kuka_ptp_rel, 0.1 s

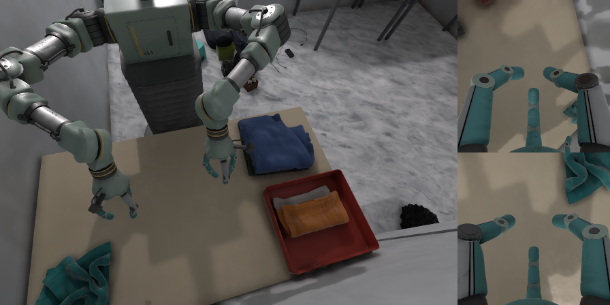R joints 111 30 -115 82 -115 75 -11, 675 -203 201, 45 -4 -89, -64 -72 -29, 60, tips 0 -38 146, 33 19 147, -33 19 147. L joints 117 21 -119 86 -109 71 45, 655 111 229, 47 0 -88, 88 -1 47, 32, tips 0 24 146, 21 -12 146, -21 -12 146. Torso joints 308. Base. Camera 890 29 897, -41 16 -90, 27 96 5

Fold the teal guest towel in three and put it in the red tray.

R: PTP_REL {A1 -0.12, A2 0.43, A3 -0.64, A4 -0.50, A5 0.38, A6 -0.73, A7 -4.76}
R: GRIP(60.4)
L: GRIP(32.0)
